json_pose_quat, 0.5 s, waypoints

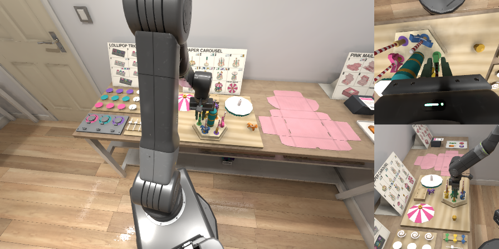R 364 -296 109, 0 0 -100, 47 88 0, 22. Camera -98 -31 685, 59 -24 -77, -38 -92 0
{"arm": {"position": [0.364, -0.296, 0.109], "rotation": [0.001, -0.243, -0.970, 0.002], "gripper": 0.022}}

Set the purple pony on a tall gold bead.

{"arm": {"position": [0.367, -0.301, 0.184], "rotation": [0.001, -0.233, -0.973, 0.002]}}
